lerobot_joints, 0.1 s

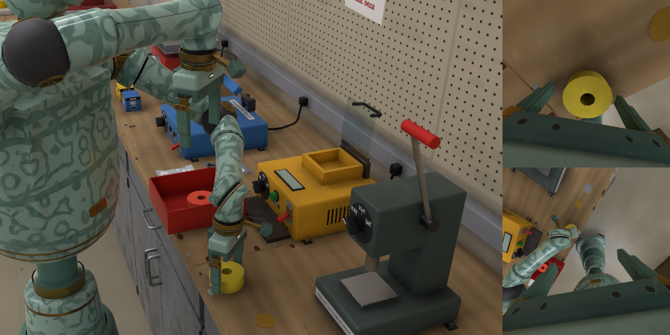R joints 126 11 -101 87 -91 107 -142, 409 -9 424, 0 0 -100, 0 -100 0, 110. L joints 58 23 -84 88 89 -97 95, 422 87 24, -1 -2 -100, 0 -100 2, 110. Torso joints 474. Camera 870 -902 861, -33 83 -46, 92 38 2
{"right_j1.pos": 126.3, "right_j2.pos": 11.5, "right_j3.pos": -101.4, "right_j4.pos": 87.2, "right_j5.pos": -90.7, "right_j6.pos": 107.3, "right_j7.pos": -142.4, "right_grip.pos": 100, "left_j1.pos": 58.4, "left_j2.pos": 23.0, "left_j3.pos": -84.2, "left_j4.pos": 87.8, "left_j5.pos": 89.4, "left_j6.pos": -96.6, "left_j7.pos": 94.6, "left_grip.pos": 100, "t1.pos": 473.8}

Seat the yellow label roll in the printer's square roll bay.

{"right_j1.pos": 126.3, "right_j2.pos": 11.5, "right_j3.pos": -101.4, "right_j4.pos": 87.2, "right_j5.pos": -90.7, "right_j6.pos": 107.3, "right_j7.pos": -142.4, "right_grip.pos": 100, "left_j1.pos": 58.4, "left_j2.pos": 23.0, "left_j3.pos": -84.2, "left_j4.pos": 87.8, "left_j5.pos": 89.3, "left_j6.pos": -96.6, "left_j7.pos": 94.6, "left_grip.pos": 64, "t1.pos": 473.8}
